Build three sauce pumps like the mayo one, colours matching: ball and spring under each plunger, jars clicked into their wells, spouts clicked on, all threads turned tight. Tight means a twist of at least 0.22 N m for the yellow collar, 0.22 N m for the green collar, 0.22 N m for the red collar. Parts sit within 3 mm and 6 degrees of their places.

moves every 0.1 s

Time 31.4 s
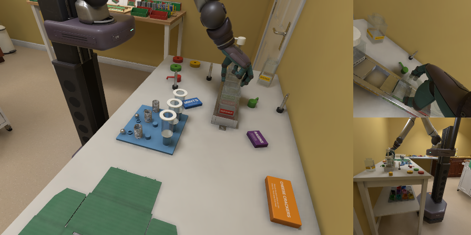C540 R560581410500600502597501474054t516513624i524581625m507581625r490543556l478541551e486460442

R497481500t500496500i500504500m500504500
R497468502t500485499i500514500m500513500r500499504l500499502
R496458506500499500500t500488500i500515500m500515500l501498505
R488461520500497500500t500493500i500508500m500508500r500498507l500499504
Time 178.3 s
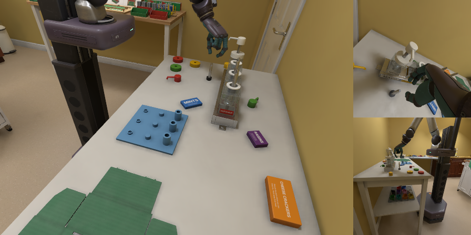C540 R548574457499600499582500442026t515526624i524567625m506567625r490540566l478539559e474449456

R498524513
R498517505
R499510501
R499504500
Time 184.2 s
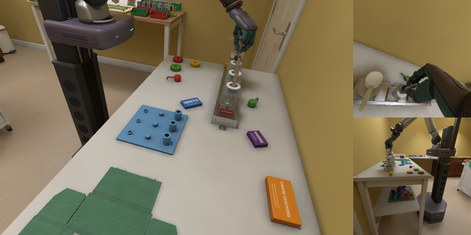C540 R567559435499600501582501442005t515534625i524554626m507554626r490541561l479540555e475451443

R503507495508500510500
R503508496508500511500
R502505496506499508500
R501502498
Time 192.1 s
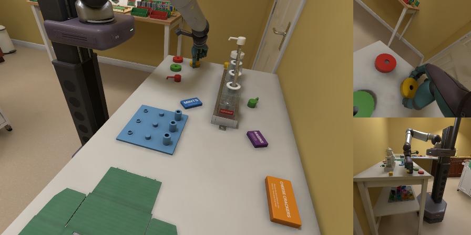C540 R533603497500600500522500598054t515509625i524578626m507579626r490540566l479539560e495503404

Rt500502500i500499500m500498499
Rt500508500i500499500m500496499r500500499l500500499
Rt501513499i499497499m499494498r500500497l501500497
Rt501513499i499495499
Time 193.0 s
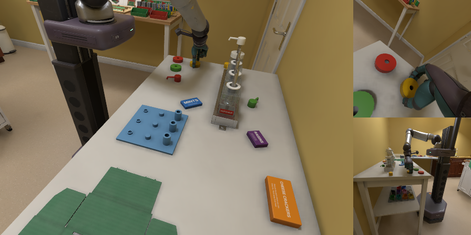C540 R533603497500600500522500598050t515511625i523576626m506577625r490540560l479539555e495503404

hold
hold
R500490498t500510499i500495499m500495499r500501498l500501498
R501480496500499500500t500508499i500496499l500501499
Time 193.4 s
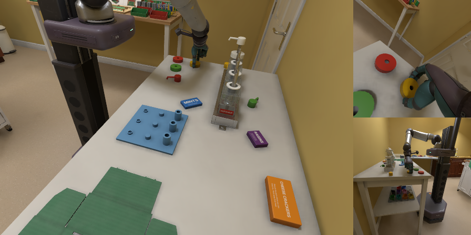C540 R533603497500600500522500598050t515511625i523576626m506576625r491540558l479539553e495503404

R505465488500496500500t500507499i500497499m500496499r499502500
R509454480500494500500t500506500i500498500m500497499l500501501
R513445471500491500500e475503473
R516441465500490500500t500506500r500500502l500500502
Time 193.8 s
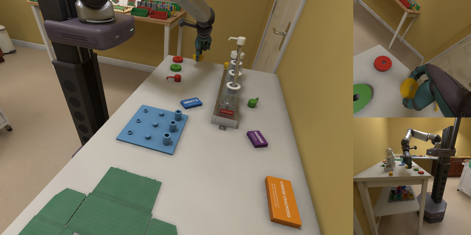C540 R536590492501600500517500599051t515510624i524576625m506577625r490541558l478541553e489501398

R517440462500489500500t500505500m500497500
R518439461500488500500r500500502l501499502
R517439462500488500500r500500502
R518439462500488501500i499498500e492495495
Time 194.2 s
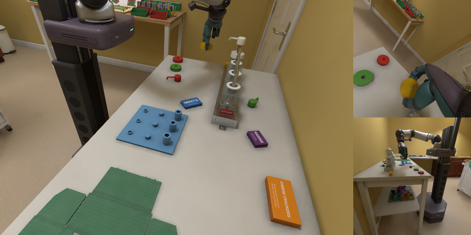C540 R542570480501600500504500600052t515510624i524576626m506577626r490541560l479540555e483500392

R518440461500488501500m500498499l500500501
R519443459500487501500r500500501
R522453453500485500500
R525465447500483500500
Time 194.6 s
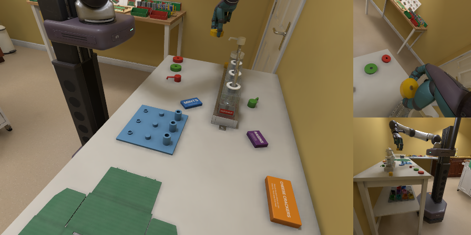C540 R549552467500600500490500599052t515510624i523576626m506577625r490541562l478540556e482498392

R529480440500482500500t500504500
R530490437500481500500
R531498436500480500500e531517523
R529502439499481500500e534516528
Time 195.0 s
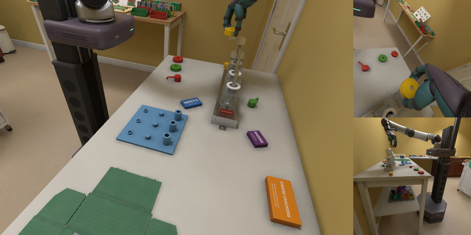C540 R560547448501600501469499595052t515510624i523576626m506577625r490541562l478540556e488501396

R523509452499485501500e529517527
R515516467499489501500
R507518482
R502516492
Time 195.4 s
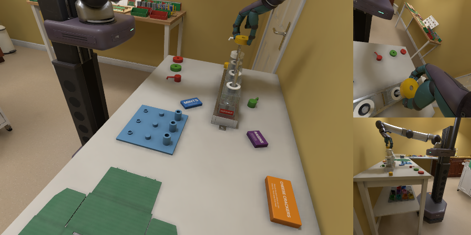C540 R567551435500600501456499590052t515510624i523576626m506577625r490541562l478540556e495506403

R500510498
R499505500
hold
hold
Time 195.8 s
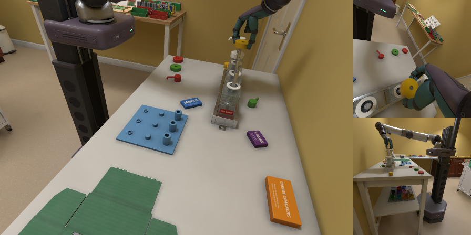C540 R567553435500600500455500589052t515510624i523576626m506577625r490541562l478540556e496507404

hold
R497506501t500508500m500496500r500500501l501500501
R496512501t500517499i500493499m500492499r500499500l501500500
R496517501t501527496i499488498m500488497r500500498l500500499
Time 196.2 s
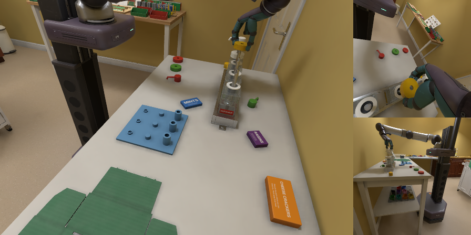C540 R567556435500600500455500589050t515511625i524576626m506577626r490541562l479540556e495508403

R498519501t501531494i499485497m500485495l500500498
R498518501500500499500t502530494m500484495r500500497l500500498
R499516500t502531494i499484497m499483495r500501497l501501498
R499510500l501501498
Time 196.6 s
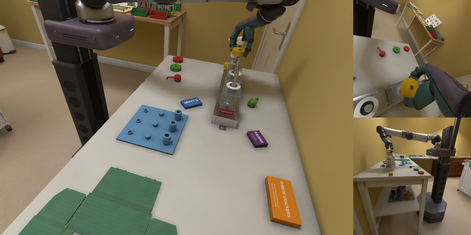C540 R567561435500600500455500589049t514512625i524575626m506576625r490541559l479541553e495510402

Rr500501498l500501498
R498502500
R498500500t503531493i498485497m500484495r499501498l500501498
hold
hold
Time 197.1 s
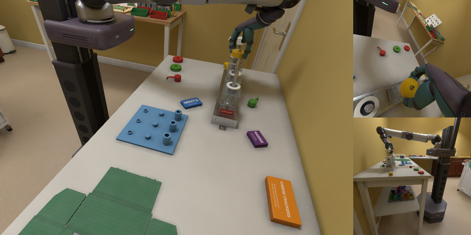C540 R567563435500600500455500589049t514512625i524575626m506576625r490542556l478542551e495511401

R499508500
R499517500
R499522500
R499521500
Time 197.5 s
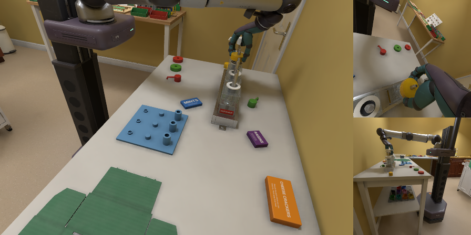C540 R567567435500600500455500589049t515512624i524575626m507576625r490543556l478542551e495513401

R498517500
R498513500
hold
R499503500
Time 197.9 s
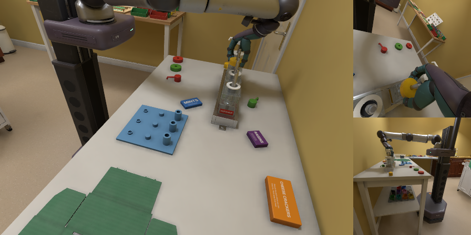C540 R567571435501600500455500589049t515512624i524575626m507576625r490543556l478542551e495515401

hold
hold
R499503500500510500500e493506491
R499503500499522500500
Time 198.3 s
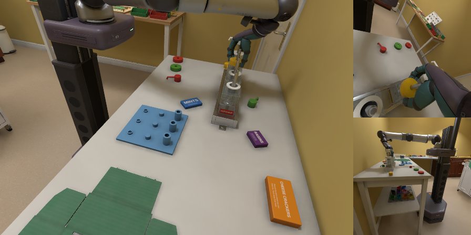C540 R567571435501600500460500591049t515512624i524575626m507576625r490543556l478542551e495515400

R499503499499538500500
R499503499500551500500
R499503499500560500500e449487460
R499503499501565500500t504531494r500501500
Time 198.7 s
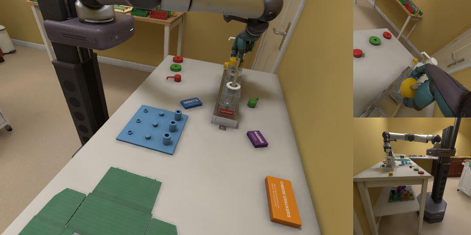C540 R567571435500600499513501599049t515512624i524575626m507576625r490543556l478542551e483513389

R499503499501566500500
R499503499501566499500
R498504499500563499500e474431507
R497504499500560500500e489416529
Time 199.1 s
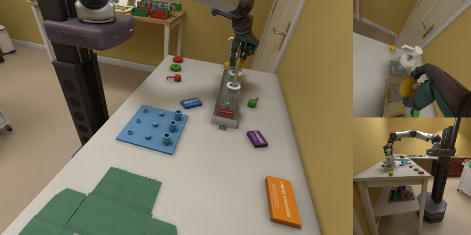C540 R568571435500600499575501566049t516512624i524575626m507576625r490543556l478542551e471498384

R497504499500555500500e504410551
R496505500501549500500e516411572
R496505500500545500500e524419591
R496504499500542500500
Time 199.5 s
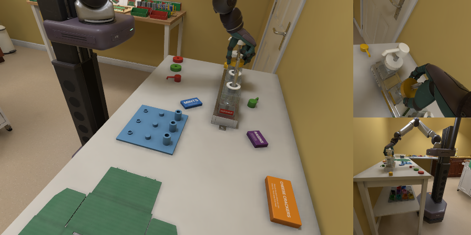C540 R568572435499600499598501518049t514512624i524575625m507576625r490543556l478542551e473470403

R496504499500541500500t503531494e528449607
R496503499500540500500
R496503499500542500500
R497503498500549500500
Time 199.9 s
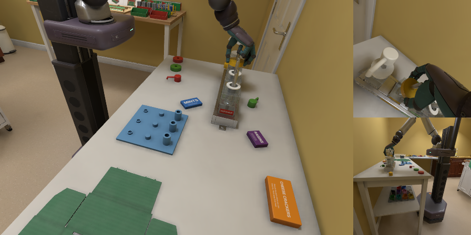C540 R568572435500600500598500479049t513512624i524575625m507577625r490543556l478542551e479456435

R497503498499556500500
R497503499499562500500
R497503499499565500500
R496503500499566500500e527524530
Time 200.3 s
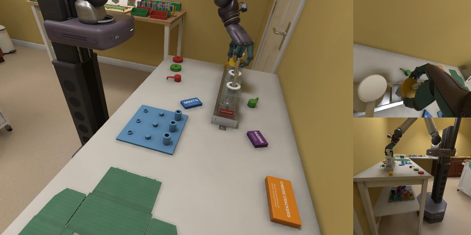C540 R568572434500600500559500419049t514512624i524575626m507576625r490543556l478542551e485457457

R496503501500566501500
R496503501500566501500
R496503501500566501500
R496503502500566501500
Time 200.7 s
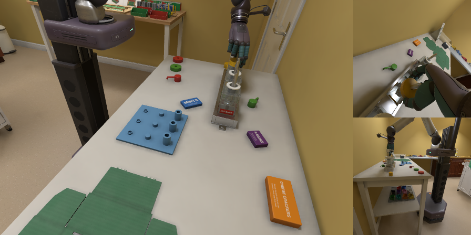C540 R567572434500600500490500401049t514512624i524575626m507576625r490543556l478542551e494467462

R496503502500564501500
R496503502501555501500
R497503502501542501500
R497503502501526500500t502531494
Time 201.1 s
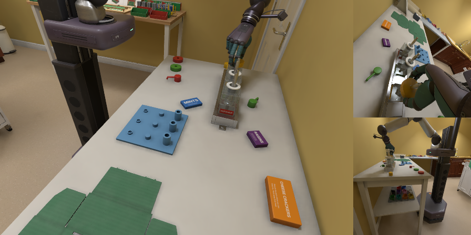C540 R567572434500600500437500422049t514512624i524575626m507576625r490543556l478542551e503479462

hold
hold
hold
hold
Rt501522497i499489498m499489498
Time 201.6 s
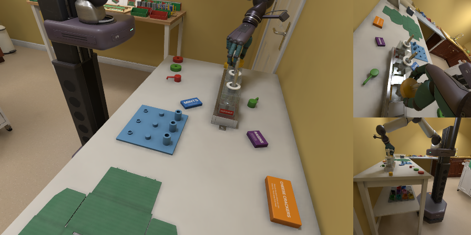C540 R567572434500600500432500427049t514512624i524575626m507576625r490543556l478542551e504482461

R498503502500498501500t500506500i500497500m500497500
R498503502500490501500t500499500i500501500m500501500e498496500
R498503502500480500500t500497500i500503500m500503500
R499502502501466500500t500495500i500506500m500505500
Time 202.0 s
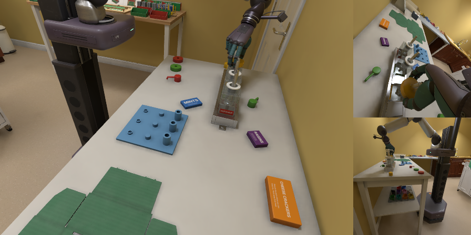C540 R567573434500600500441500419055t514509624i525578626m507579625r490543556l478542551e503480461

R499499500501453500500t500492500i499513500m500511500r500500503l500499501
R499497500500444500500t501496500m500508500r500498506l501498505
R498497500500441500500t501500500i499505500r500499504l500498504
R499498501500439500500r500498506l501498506e470463495
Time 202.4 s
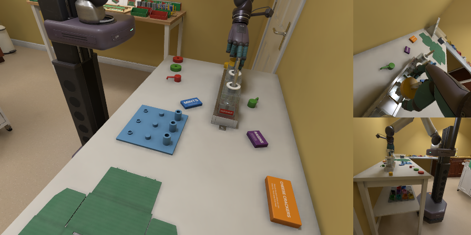C540 R567572434499600500498500400068t515504624i524589626m507587625r490542561l478540555e495469463

R499498501500439500500l500499504
R499498501500439499500t500501500r500498503l501500504
R498498501500439499500r500500502l500500502
R498498501500439499500m499500500
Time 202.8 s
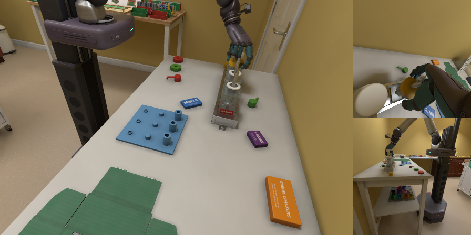C540 R567572434499600500554500416067t515506624i524588626m507587625r490540565l479539559e486459459

R498498501501440500500r500500501
R498499501501445500500
R499499500501450500500
R500498499501454499500
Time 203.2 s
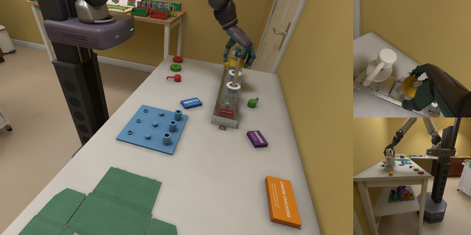C540 R566572435498600499596502471067t515506624i524588626m506587625r490540566l478539559e481455445

R500498498501457499500e478518405
R500497497501459498500
R500497498501459498500
R501496498501456499500
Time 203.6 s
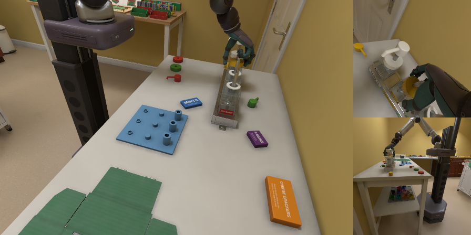C540 R566573435498600498599502513067t515506624i524588626m506587625r490540566l478539559e475463414

R501494497502452499500
R501493495502447499500
R500494495503443499500
R500496496503440499500
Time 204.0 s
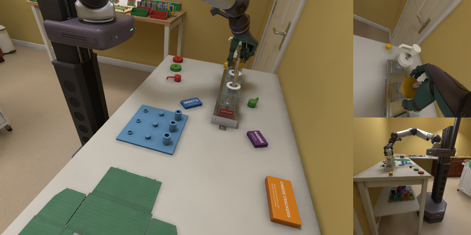C540 R567572435499600498572502570067t515506624i524588626m506587625r490540566l478539559e470491386

R499498498502439499500
R499499500502439499500
R498500501501439500500
R498500501501438500500e552528535
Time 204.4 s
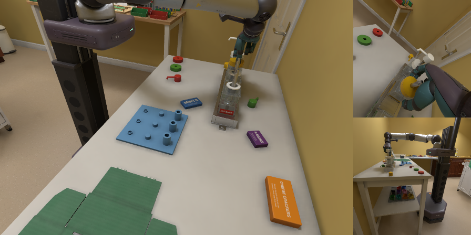C540 R567572434501600499520501598067t515506624i524588626m506587625r490540566l478539559e479510387

R499500502500439500500
R499499501500447500500
R499499502500458501500
R498498501500473501500
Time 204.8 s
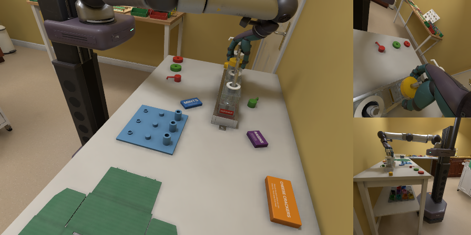C540 R567572434501600501457500590067t515506624i524588626m506587625r490540566l478539559e494515399

R498499501499485501500
R499499500
R499499500
hold
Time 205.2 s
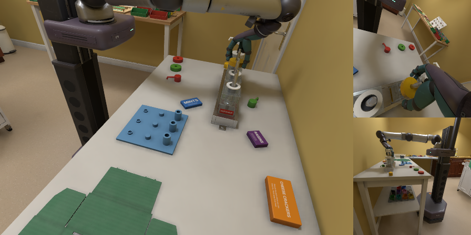C540 R567572435500600500449500586067t515506624i524588626m506587625r490540566l478539559e497515404

hold
Rt500505500i500497500m500495500
hold
Rt500505500m500495500
Rt500505500i500497500m500495500
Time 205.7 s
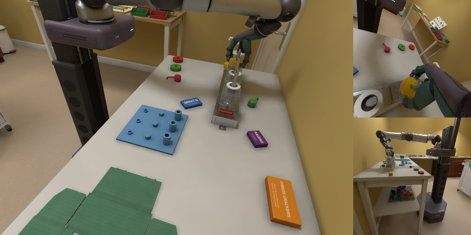C540 R567572434500600500449500586058t515511624i524585626m506582625r490540566l478539559e497515404

Ri500497500m500495500
Rt500504500i500496500m500495500
Rt500499500i500496500m501500500
Ri500496500
Ri500495500
Rt500503500i500498500m500498500
Rt501515499i499493499m499492499r500500498l501500498
Rt501526496i499488498m499488497r500500497
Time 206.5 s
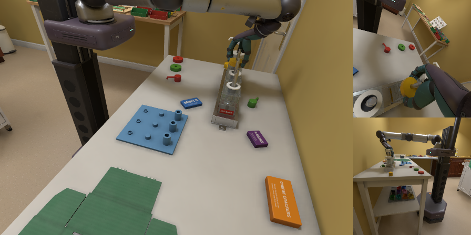C540 R567572435500600500449500586051t515513625i524579626m506579626r490540565l479539558e497515404

R499500499500504500500t502529494i499485497m499486496l501501497
R499502499500513500500m500486496r500500497
R499504499500526499500t502529493i498484497m500484496r500500497l501500497e478504475
R499504499500541499500l500500498
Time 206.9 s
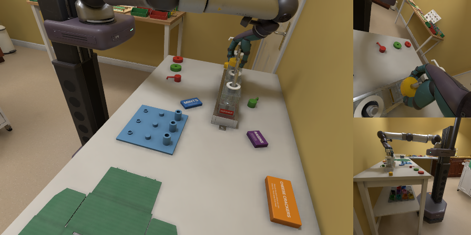C540 R567572434500600499464501593049t515514624i524578625m506579625r490540561l479539555e494514400

R499503498500552499500r500500497l500500498
R499503498500558500500l500500498
R498503498501561500500e449480464
R498503499501562500500r500501498l500501498
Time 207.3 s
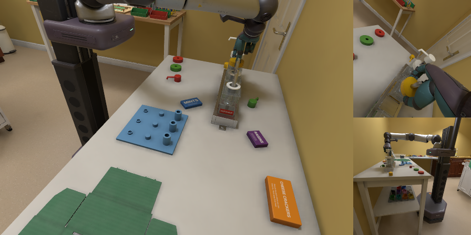C540 R567572435500600499526501597049t515515624i524579625m506579625r490540559l479540553e481511387

R498503499501562499500
R498503499500562499500
R498504499500561499500t501529494r500501499l500501499e484422522
R497504499500558500500
